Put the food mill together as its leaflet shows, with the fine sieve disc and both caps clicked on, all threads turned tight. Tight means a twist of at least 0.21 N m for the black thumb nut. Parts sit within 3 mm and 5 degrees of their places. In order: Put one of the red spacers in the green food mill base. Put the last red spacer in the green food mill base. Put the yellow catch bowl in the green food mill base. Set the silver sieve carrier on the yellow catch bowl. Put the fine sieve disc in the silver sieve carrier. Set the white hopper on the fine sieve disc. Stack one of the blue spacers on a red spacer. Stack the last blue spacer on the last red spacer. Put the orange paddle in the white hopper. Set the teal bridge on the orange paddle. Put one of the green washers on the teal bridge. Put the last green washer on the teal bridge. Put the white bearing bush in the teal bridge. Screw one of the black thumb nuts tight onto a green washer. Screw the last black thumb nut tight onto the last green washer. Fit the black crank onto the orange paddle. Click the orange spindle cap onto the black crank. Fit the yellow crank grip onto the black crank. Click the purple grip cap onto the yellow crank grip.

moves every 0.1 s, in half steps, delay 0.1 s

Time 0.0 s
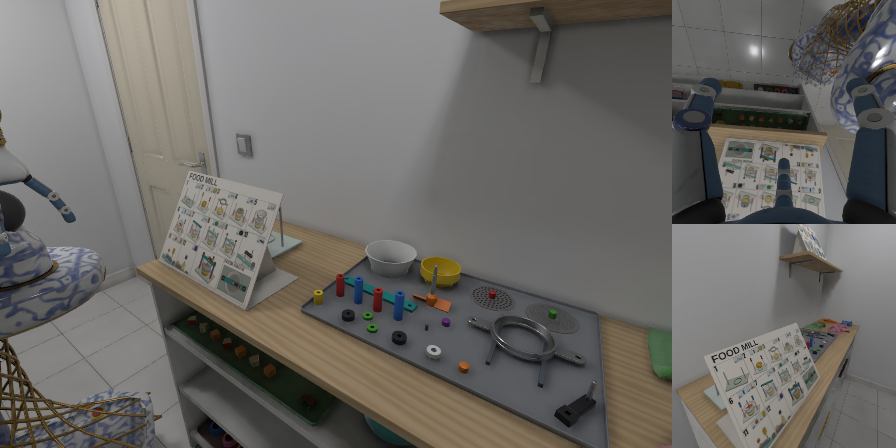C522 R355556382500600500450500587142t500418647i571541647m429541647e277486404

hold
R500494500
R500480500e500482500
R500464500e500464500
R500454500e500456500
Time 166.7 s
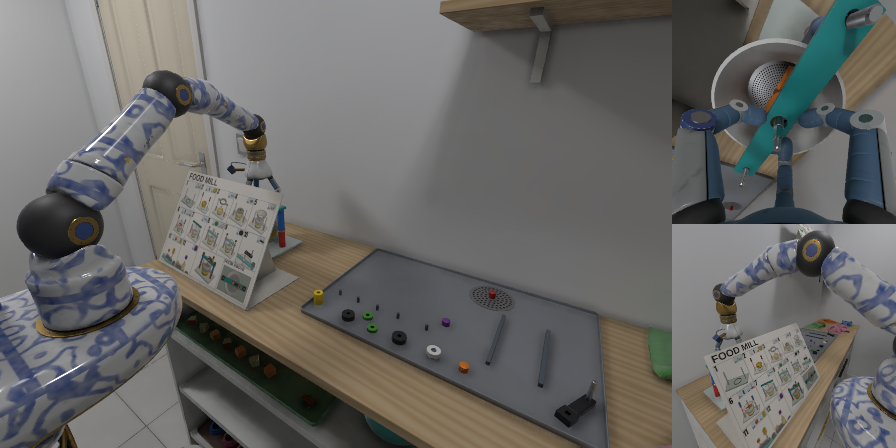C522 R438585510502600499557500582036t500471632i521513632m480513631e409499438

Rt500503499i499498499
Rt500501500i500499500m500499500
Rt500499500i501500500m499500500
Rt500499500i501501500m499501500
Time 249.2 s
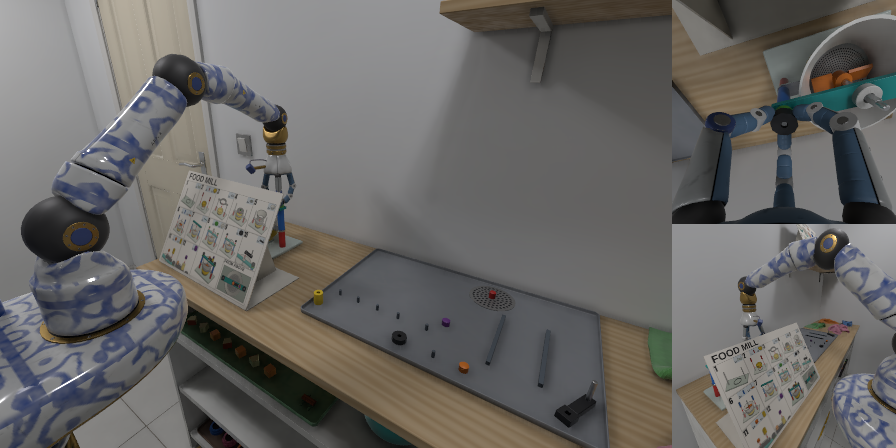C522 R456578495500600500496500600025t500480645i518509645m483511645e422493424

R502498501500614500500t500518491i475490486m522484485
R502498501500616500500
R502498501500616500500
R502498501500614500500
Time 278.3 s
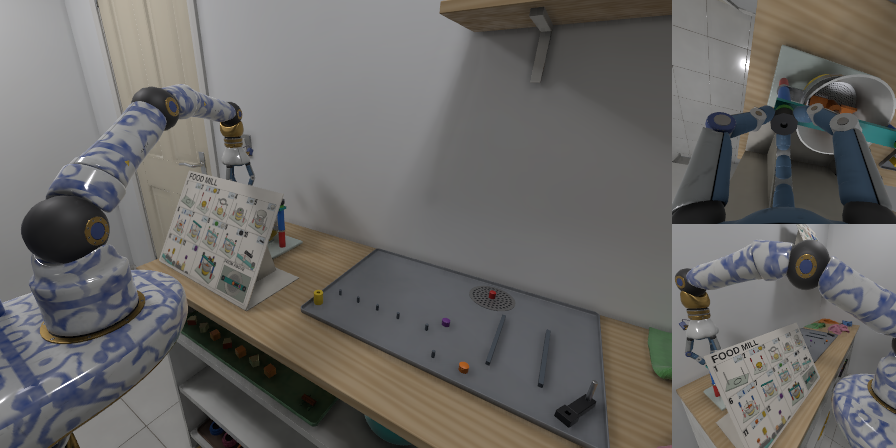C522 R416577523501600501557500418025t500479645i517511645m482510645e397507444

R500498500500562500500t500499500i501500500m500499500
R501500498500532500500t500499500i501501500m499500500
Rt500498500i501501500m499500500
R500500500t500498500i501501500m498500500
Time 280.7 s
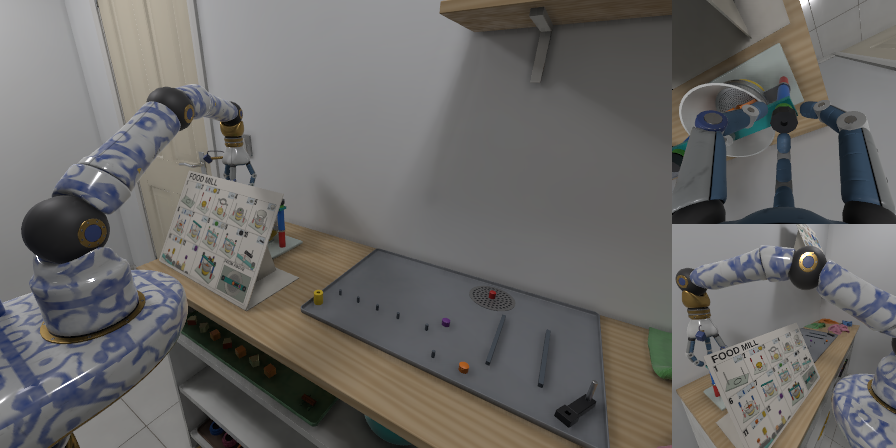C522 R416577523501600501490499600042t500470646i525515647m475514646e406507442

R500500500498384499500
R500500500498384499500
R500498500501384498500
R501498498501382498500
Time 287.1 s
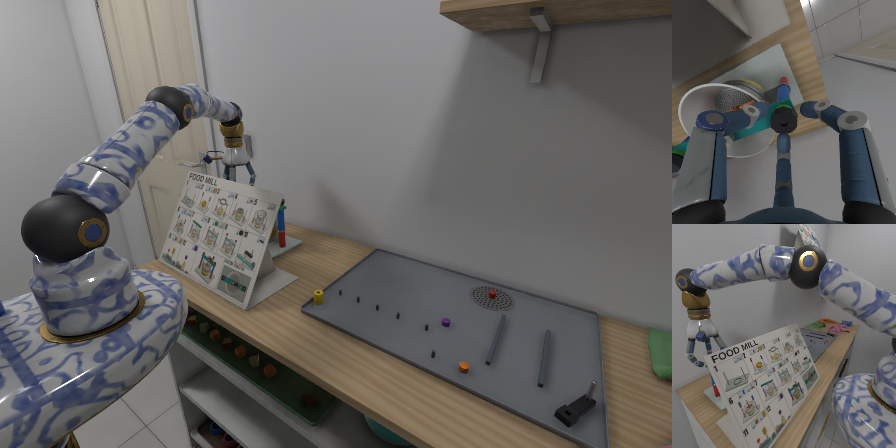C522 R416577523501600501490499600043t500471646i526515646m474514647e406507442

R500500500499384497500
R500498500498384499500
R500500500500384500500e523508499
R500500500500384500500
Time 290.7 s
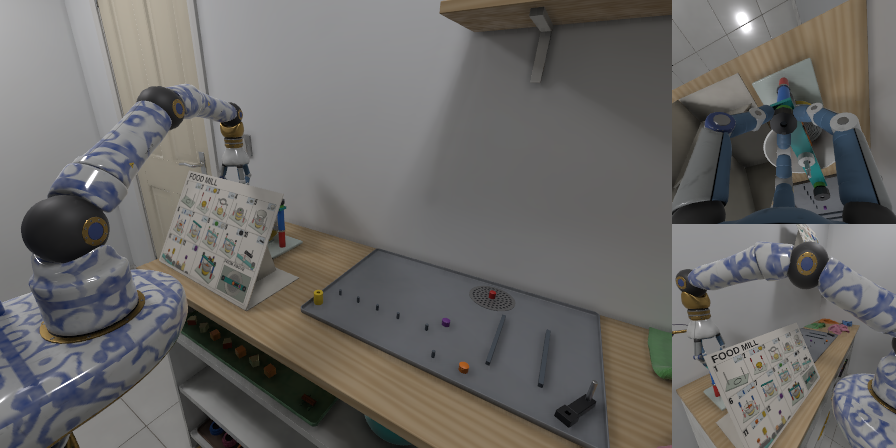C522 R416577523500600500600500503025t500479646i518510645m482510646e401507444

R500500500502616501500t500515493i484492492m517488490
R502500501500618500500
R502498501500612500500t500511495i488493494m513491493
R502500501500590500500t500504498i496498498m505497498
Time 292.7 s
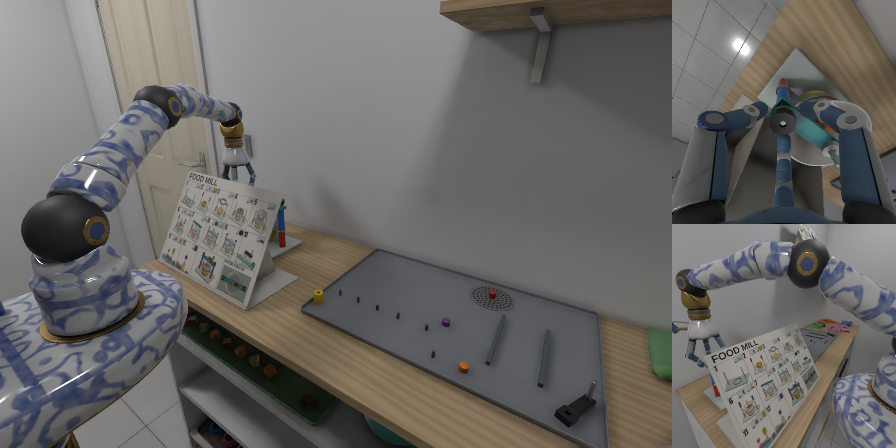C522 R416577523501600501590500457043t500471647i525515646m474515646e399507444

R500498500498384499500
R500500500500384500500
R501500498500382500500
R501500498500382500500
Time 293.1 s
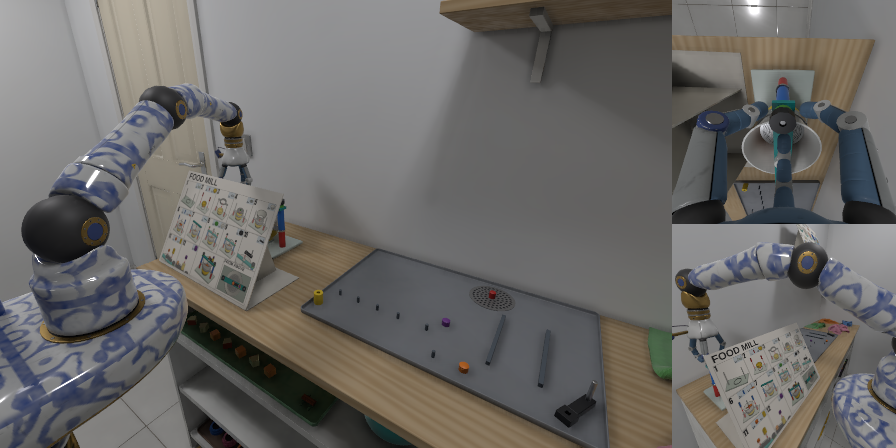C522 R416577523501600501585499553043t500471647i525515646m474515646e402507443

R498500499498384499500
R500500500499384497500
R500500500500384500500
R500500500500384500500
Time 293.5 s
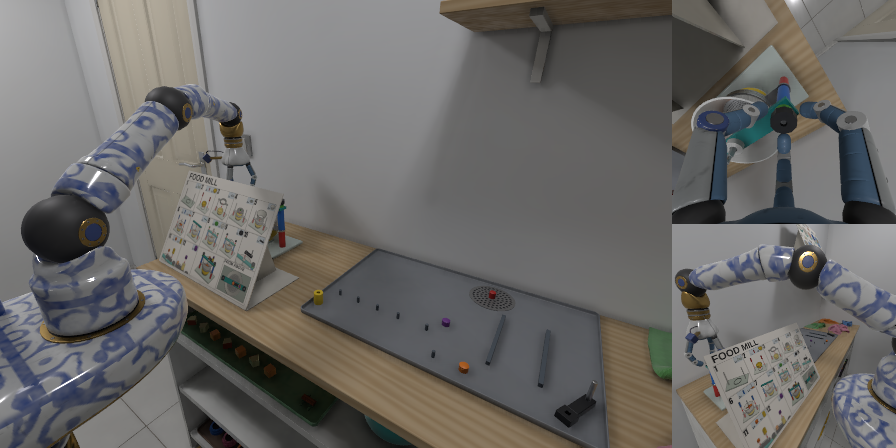C522 R416577523501600501513499599043t500471647i525515646m474515646e405507443

R500500500500384500500
R500500500500382500500
R500498500501384498500
R500498500501382498500
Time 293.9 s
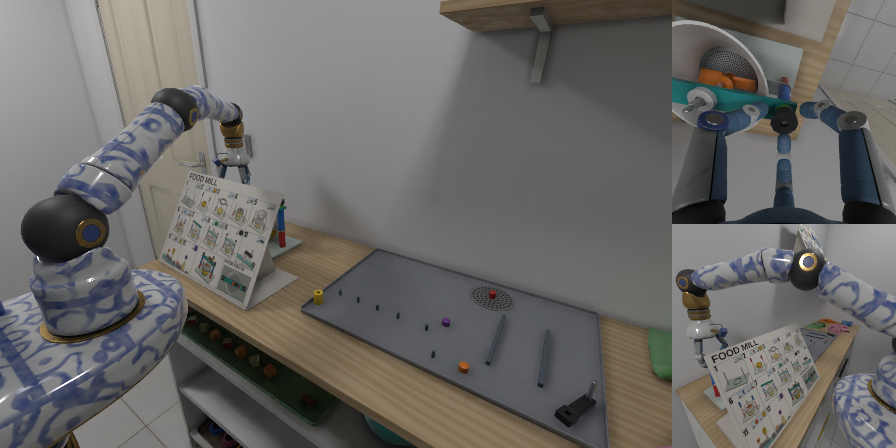C522 R416577523501600501431500572043t500471647i525515646m474515646e409508442

R498500499498382499500
R500500500498384499500
R500500500500384500500
R501500498501384498500
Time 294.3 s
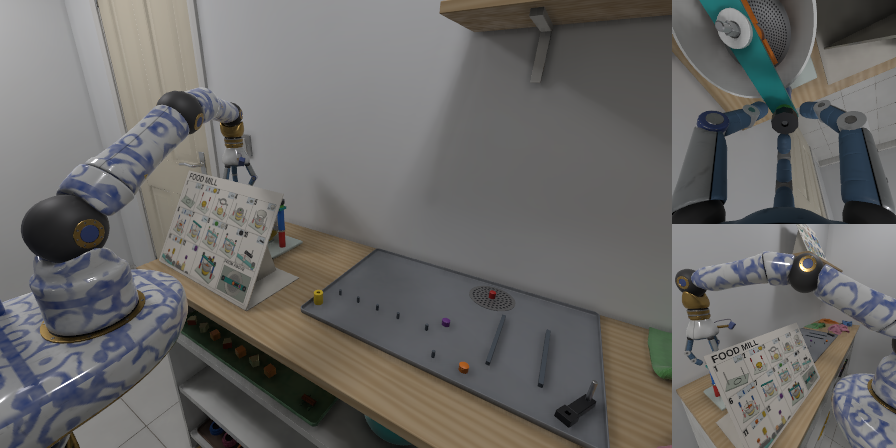C522 R416577523501600500400501503043t500471647i525515646m474515646e412509442

R501500498501388498500t500504500i498499500m502499500
R500498500500410500500t500506500i496498500m504498500
R500498500500438500500
R500500500500468500500t500506500i496498500m504497500
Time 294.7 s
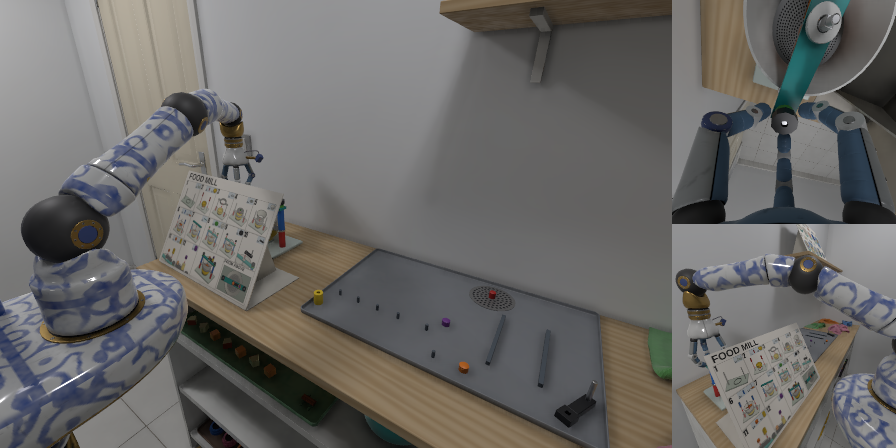C522 R416577523501600501428501431038t500474647i524514646m476514646e414510442

Ri496498500m504497500
Ri497498500m504497500
Rt500504498i497498498m504498498
R501500498500506500500t500510496i490494495m511494495
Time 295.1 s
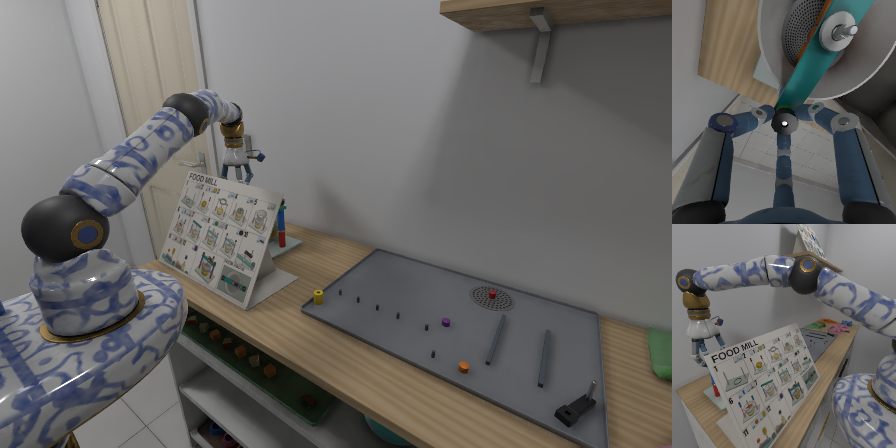C522 R416577523501600501439501421029t500479647i520512646m480511647e415511442

R501500498500536500500t500513494i486492493m514492492
R500500500500572500500t500511495i487493494m513492493
R500500500500598500500t500511495e494498500
R500498500500610500500
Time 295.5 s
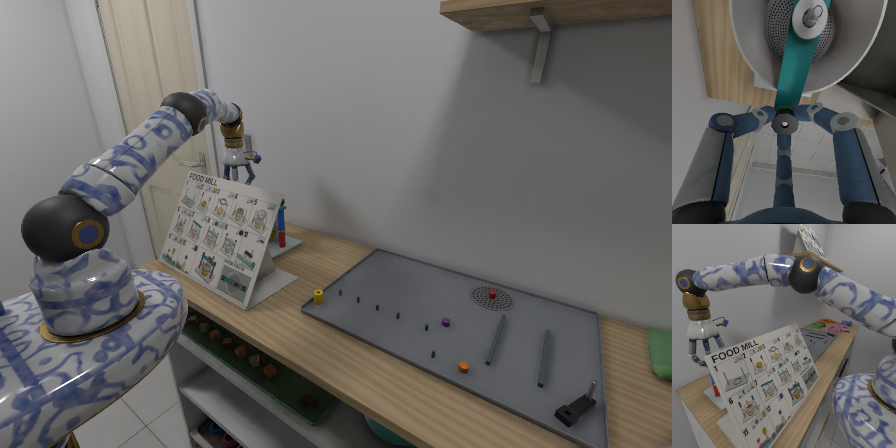C522 R416577523501600501419501441025t500481646i519510645m481511646e414510442

R500498500500616500500t500512495i486493494m513492494
R498498499502616501500i486493493m513491493
R500498500501618503500i485493493
R500498500501618503500t500511495m512492494
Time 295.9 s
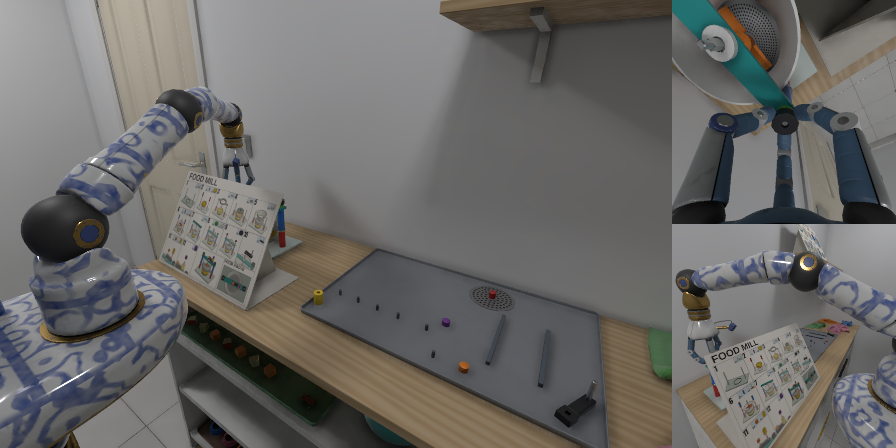C522 R417577523501600501406501533025t500481646i519510645m482511645e412509442

R499498502500616500500i486494494
R499498502500616500500
R499500502502616501500
R499498502502618501500
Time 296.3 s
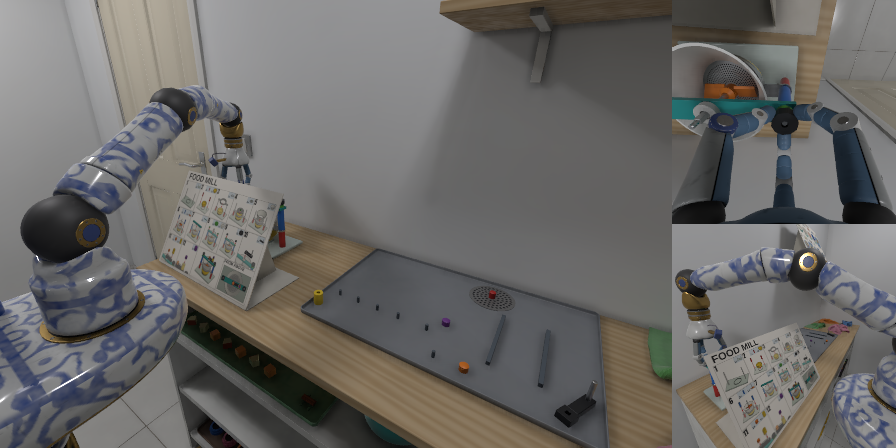C522 R416577523501600500455500589025t500480646i519510646m482511645e408508443

R501498503502618501500
R501500503502616501500
R502500501502616501500
R502498501499618502500
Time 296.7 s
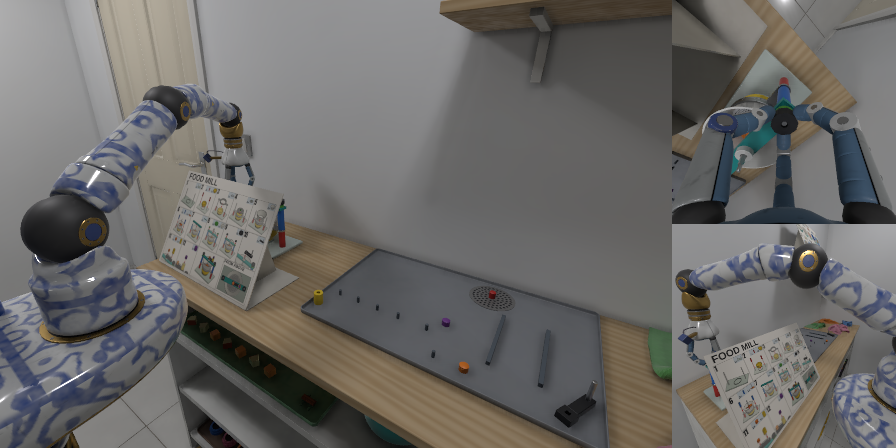C522 R416577523501600501541499591025t500480646i519510645m481510646e405507443

R502498501499618502500
R502500501500616500500i486496494m511492494
R502500501501616498500
R502500501500616500500
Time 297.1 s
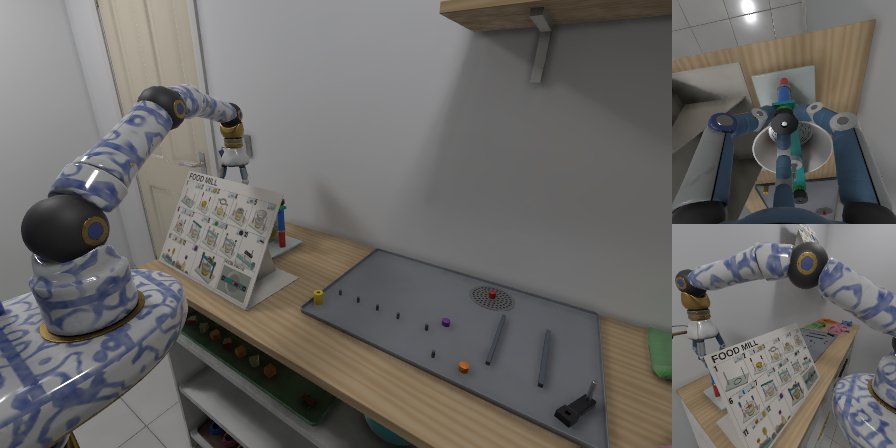C522 R416577523500600500599499515025t500480646i518510646m481510646e401507444

R503498499502616501500
R503498499502618501500
R503500499500618500500
R503500499500612500500
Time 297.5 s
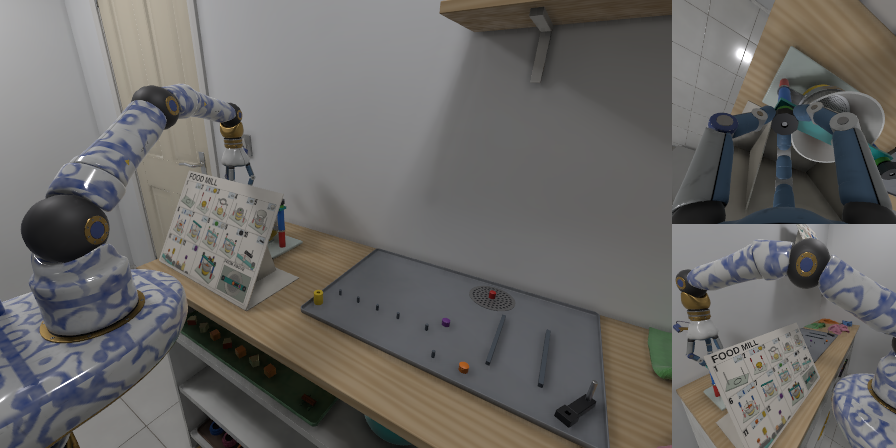C522 R416577523500600501581500442025t500480646i519510646m481511646e398507444

R503498499500590500500t500510495i487497494m509491495
R503498499500564500500t500512494i484497493m510489494
R503500499500534500500i483498493
Rt500513494i481499492m511487493
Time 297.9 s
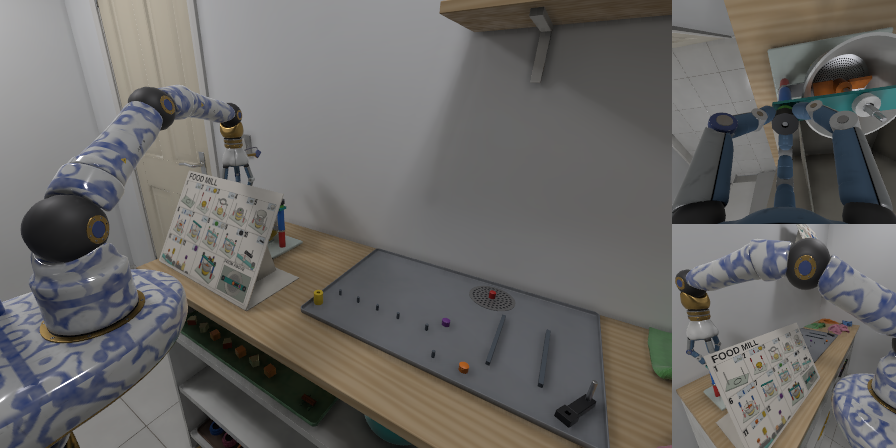C522 R416577524501600501524501403026t500481646i520508645m483512645e395507445

Ri480498492m512486493
Rt500514494i479498491m512485492
Rt500510496i486496494m510491495
R503498499500502500500t500504498i494500498m503496498
Rt500499500i500501500m499500500
Rt500499500i501501500m498500500
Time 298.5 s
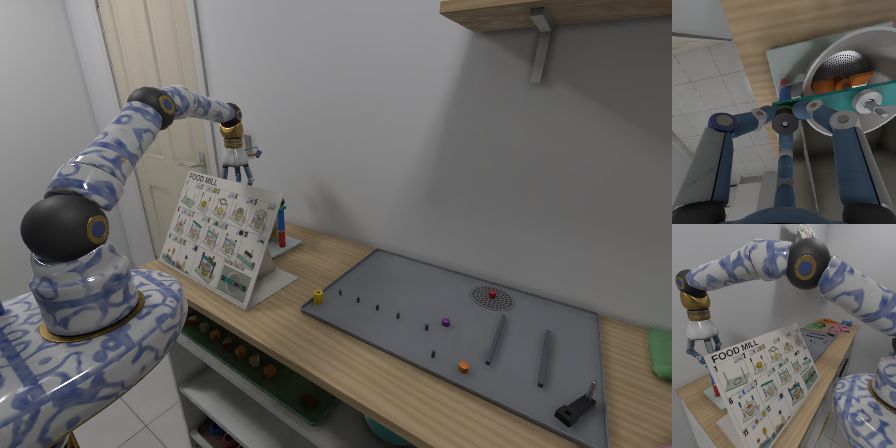C522 R416577524501600501522501403027t500480646i521508646m483513646e395507445

Rt500499500i501502500m498500500
R501500498t500499500i502502500m498501500
Rt500494499i505504500m495502500
Rt500493499i503504500m495502500
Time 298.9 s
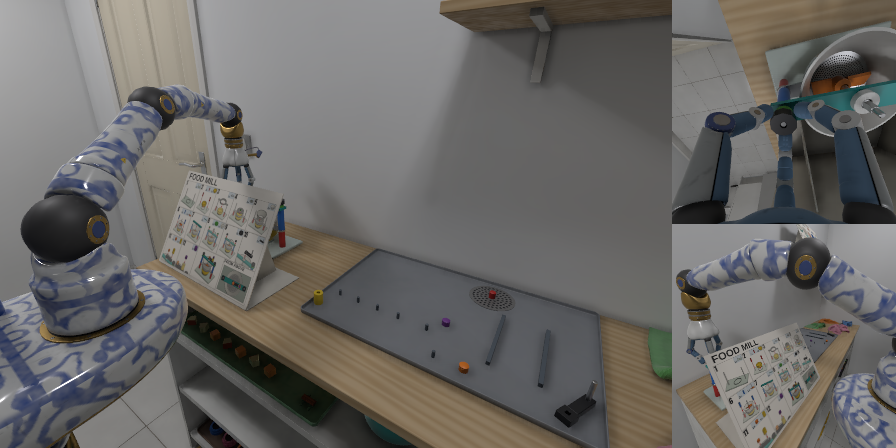C522 R416577523501600501522501402032t500477647i522509646m480514646e395507444

Rt500494500i502504501m496501501
hold
Ri501502501
hold
Rm500499500
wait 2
R500498500500464500500
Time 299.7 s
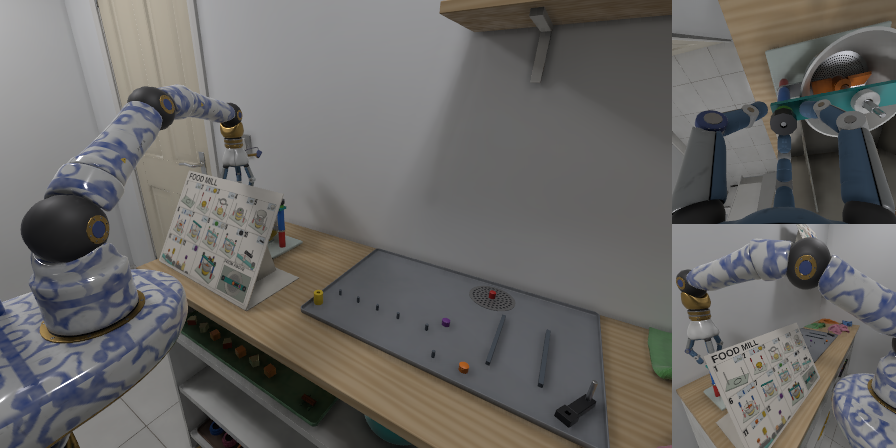C522 R416577523501600501522501402043t500470646i526514647m475515647e395507444

R500498500498430499500t500502500i497499500m503498500
R500498500498428499500t500504500i495498500m505497500
R500500500500444500500t500504500
R500500500502470501500t500504500i495497500m505497500
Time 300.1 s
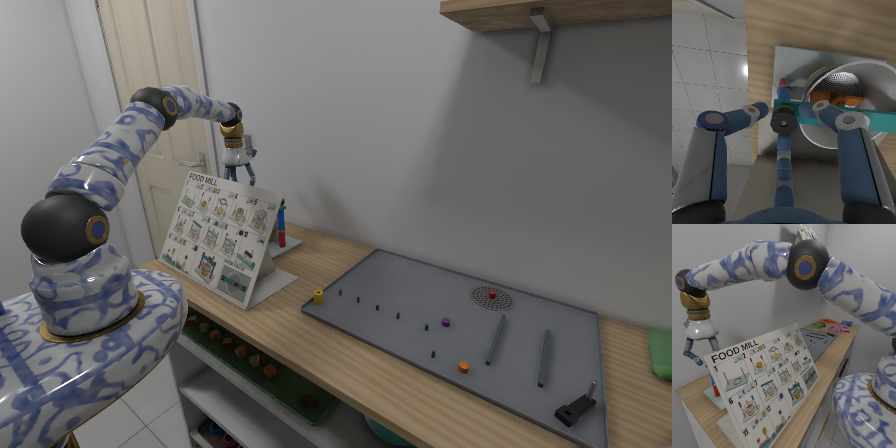C522 R416577523501600500552500415040t500471646i524514647m476514647e396508445

Rt500504500i496497500
Rt500504500i497498500
R500500500500500500500t500501500i497498499m504498499
Rt500506497i490494495m511494495
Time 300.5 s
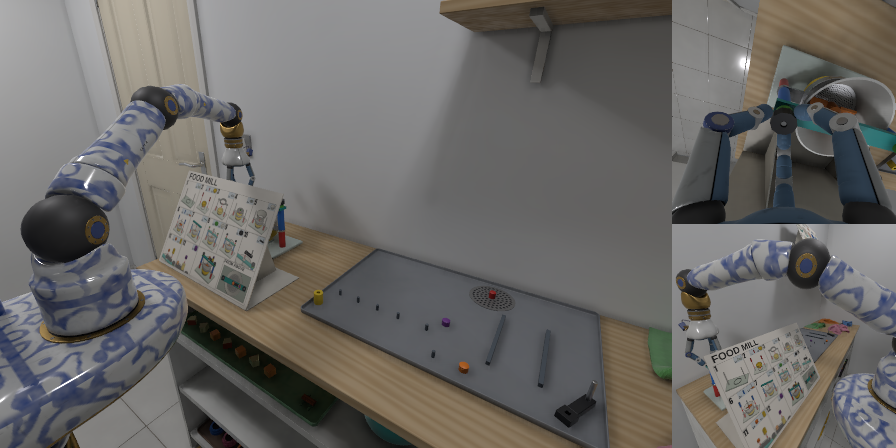C522 R416577523500600501568501426029t500477646i519511647m480512647e397507444

R500500500500506500500t500509496i487492493m515491493
R500500500500536500500i488493494m514492493
R500498500500566500500
R500498500500568500500t500510496i485494493m514489492
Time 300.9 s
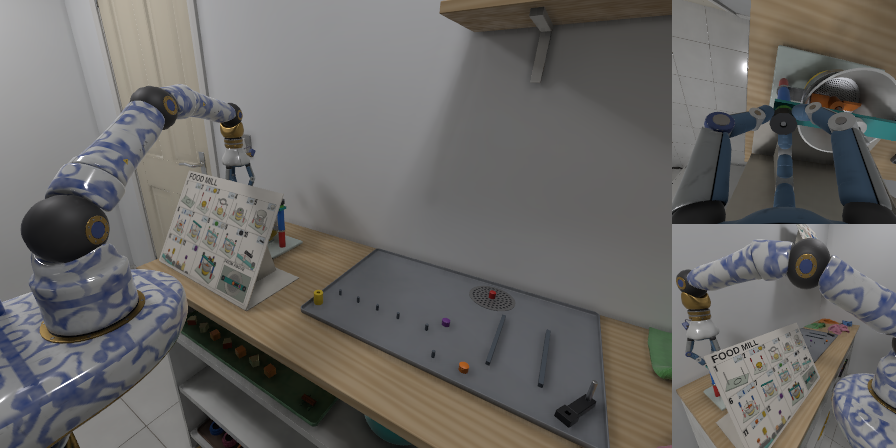C522 R416577523501600501553500415026t500479646i519508646m483513647e396507444

R500500500500556500500t500511495i481496491m514485490
R500500500500532500500t500512494i479497490m514481489
R502498501500512500500i478500491m512480490
R502498501i476501490m512479490
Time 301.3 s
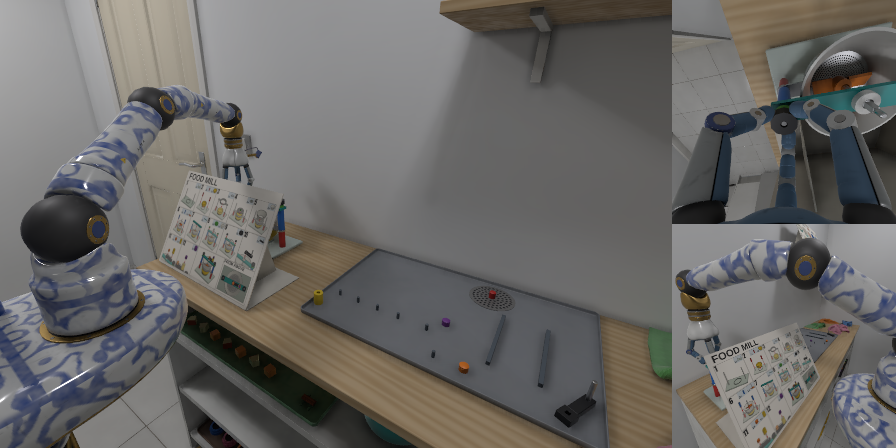C522 R416578523501600501524501403025t500479645i520504645m486515646e395507445

Rt500512494i475501489m513478489
Rt500510496i481497492m513485492
Rt500503499i493500498m504494498
Rt500499500i501500500m500501500
Rt500499500i501501500m499500500
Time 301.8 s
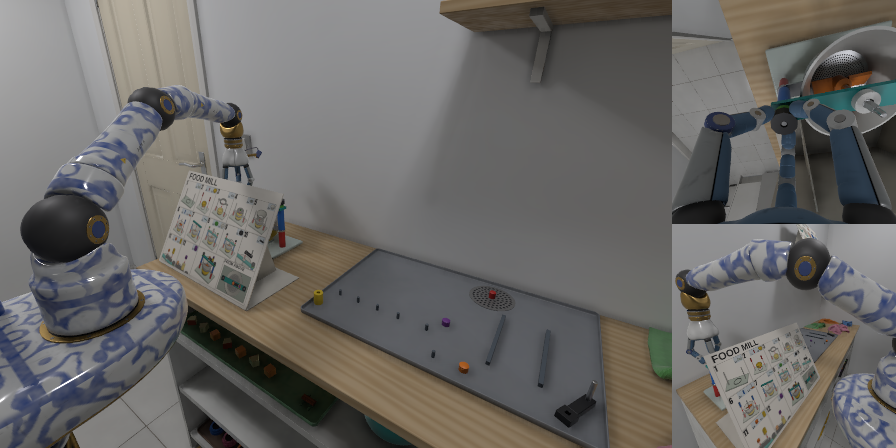C522 R416577523501600501523500403026t500479645i520504646m485516646e395508445

Rt500499500i502502500m498500500
Rt500498500i502502500
Rt500495500i505505500m494501499
Rt500493501i504506501m492500500
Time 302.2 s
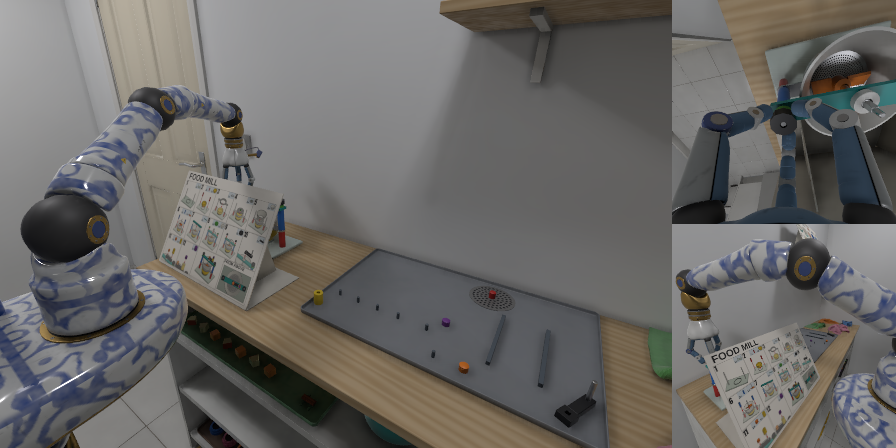C522 R416577523501600501522501402031t500476646i522505646m483517646e395508445

Rt500496501i502507501m492499500
Rm496498501
Ri500504500m498498500
hold
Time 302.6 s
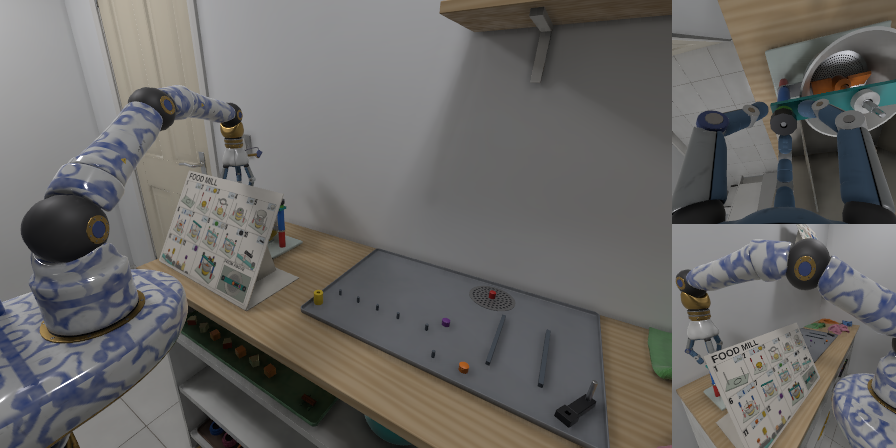C522 R416577523501600501522501402042t500471646i525512647m475516646e395508445

hold
R500490500
R500478500t500499500
R501458498
R501444498
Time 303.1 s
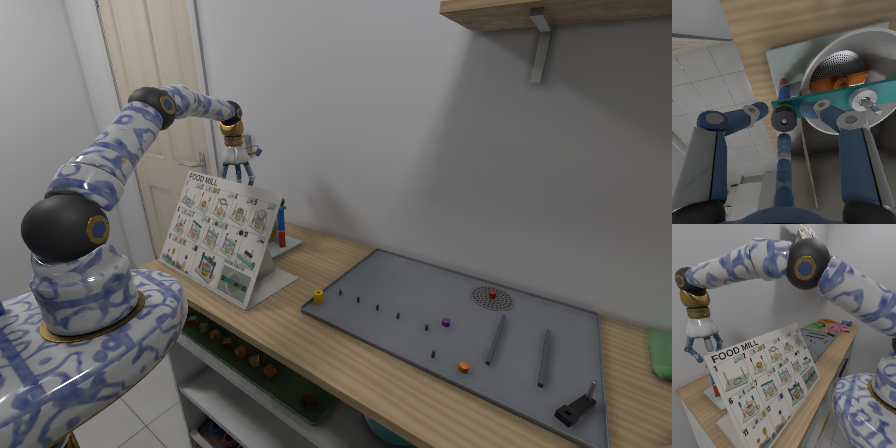C522 R416576524501600501522501402042t500471647i525515646m475515646e395507445

R500436500
R500440500
R501456498
R501472498
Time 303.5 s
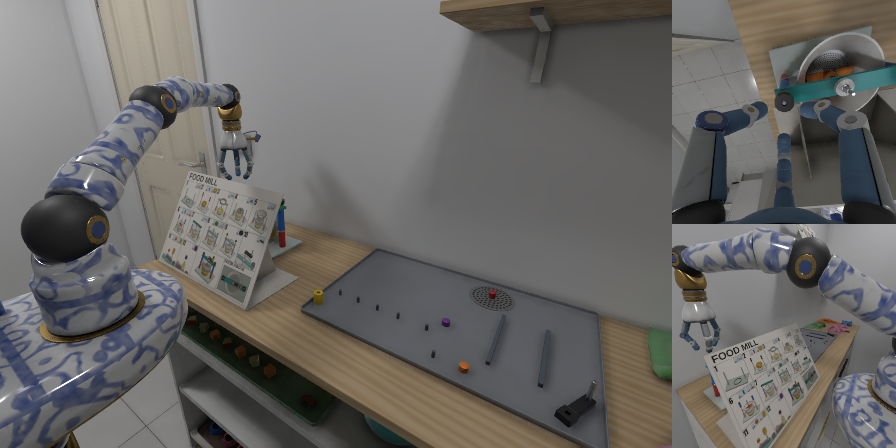C522 R416562523501600501522501402043t500470647i525515646m475515646e396507444

R500486500
hold
hold
hold
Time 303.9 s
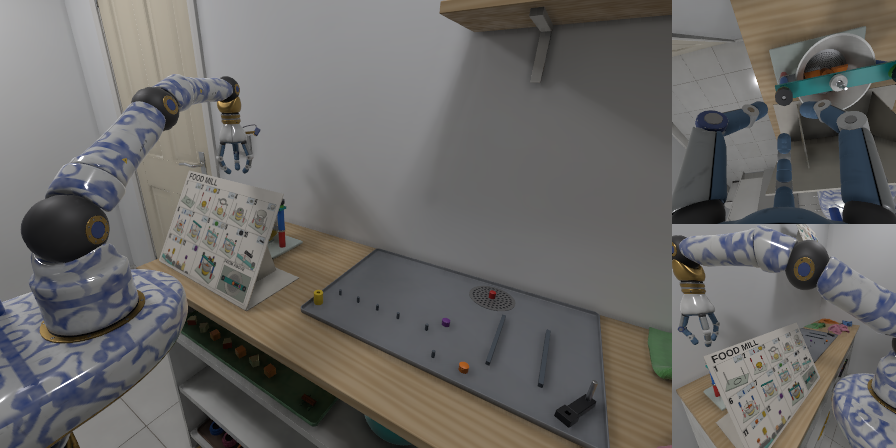C522 R416558523501600501522501402043t500470647i525515646m475515646e397508444

B500494500
B500484500
B500472500
B500462500
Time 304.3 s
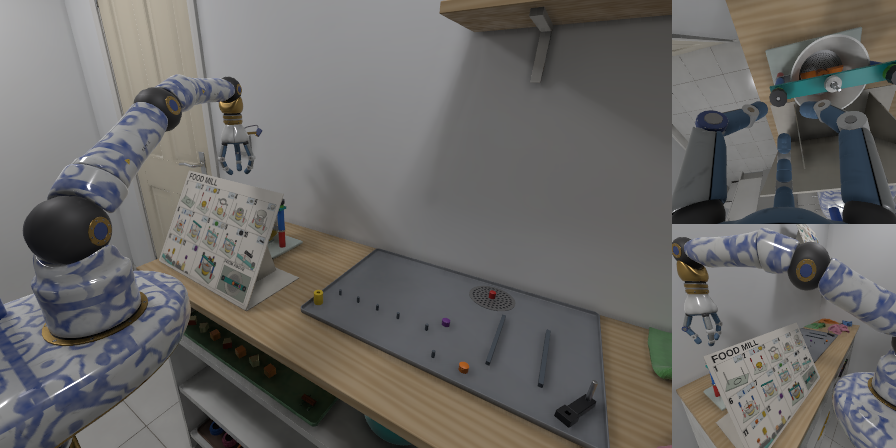C522 R420559521501600501522500402043t500470647i525515646m475515646e400508443

B500453500
B500447500
B500443499
B500441499
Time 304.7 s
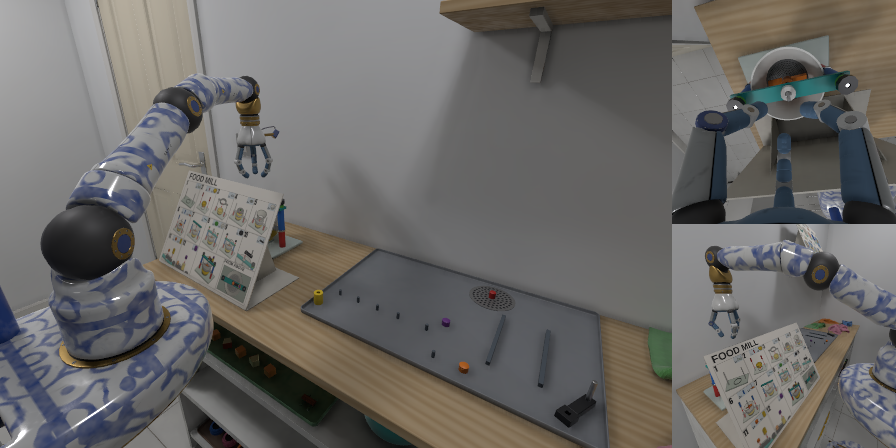C522 R437558508501600501522501402043t500470647i525515646m475515646e416508432

B500440500
B500444500
B500449500
B500456500
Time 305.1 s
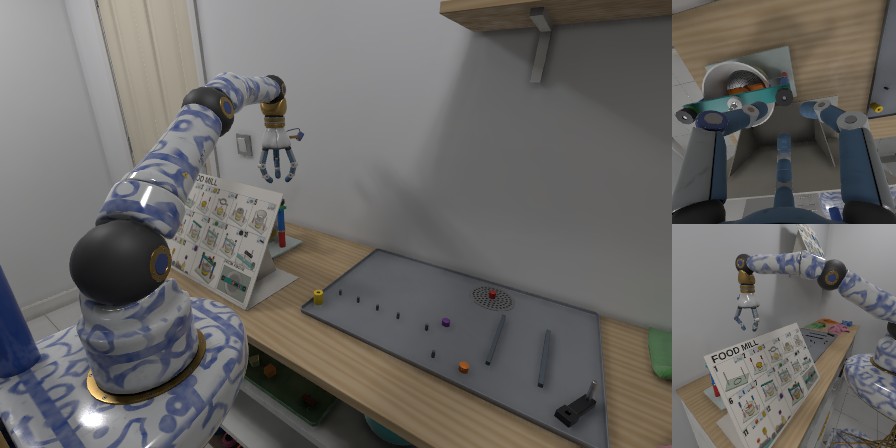C522 R459558494501600501522501402043t500470647i525515646m475515646e437508417

B500464500
B500474499
B500486500
hold
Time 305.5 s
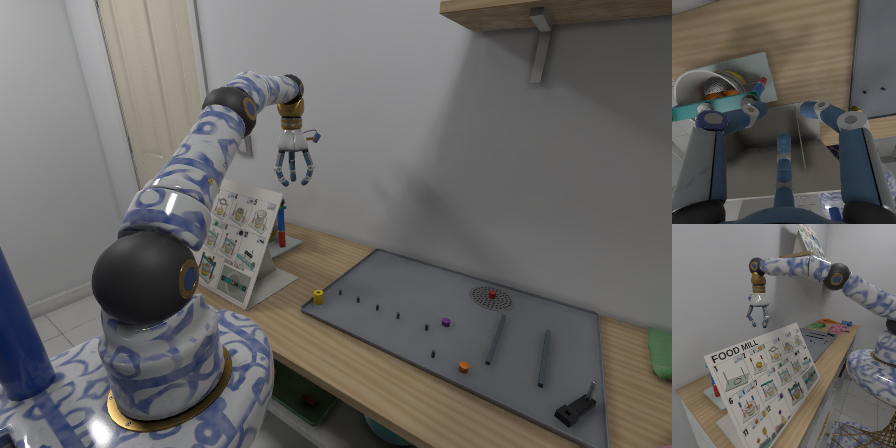C522 R470558486501600501522501402043t500470647i526515646m475515646e450508408

hold
hold
hold
R511502487500496500500t500502500i498499500m501499500
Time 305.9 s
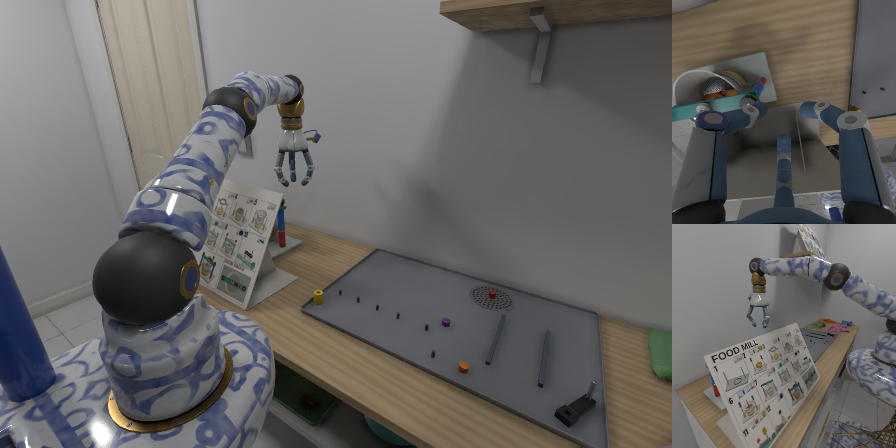C522 R470558486501600501522501402043t500470647i526515646m475515646e451508407

R523508474500490500500t500503499i497498499m503498499
R543512453500482500500t500513495i484491493m516491493
R557516434500478500500t500503500i498499500m503498500
R570520420500472500500t500508497i490494496m510494496
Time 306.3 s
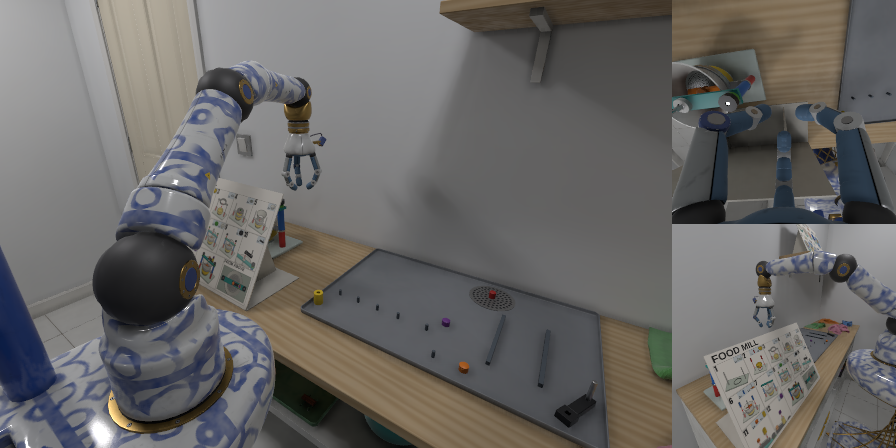C522 R477561478500600501531501405025t500478644i517510643m483510643e451500402

R578524410500468500500t500496503i506503504m494503504
R583526405500466500500
R583526405499466497500i506504503
R581526406499466497500
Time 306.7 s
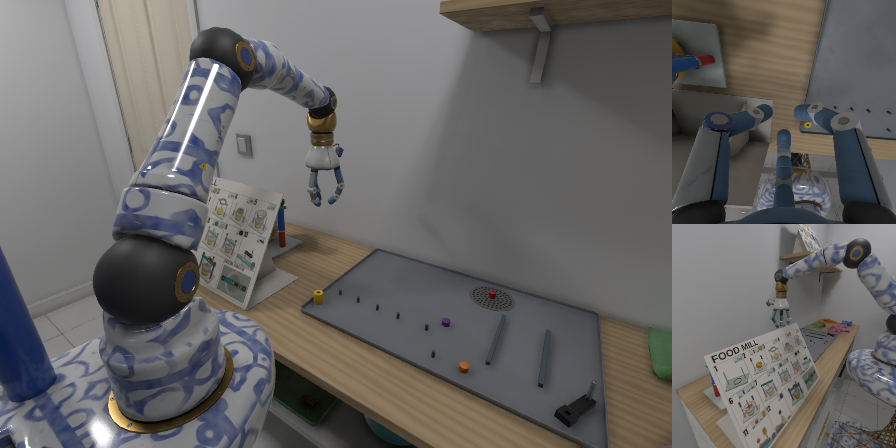C522 R494566459500600501553501415031t500476646i520511646m480512646e456487389

R581526406498466499500i501501500
R583526405498466499500
R583524407498466499500
R583524407500466500500
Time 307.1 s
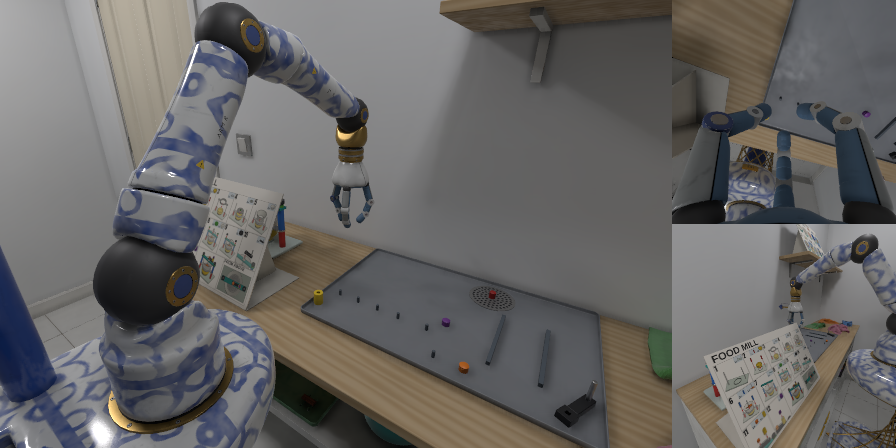C522 R512572438500600501573500432034t500475647i522513647m478512647e463481379

R583526407500466500500
R581526406498466499500
R581526406498466499500
R583526407498466499500
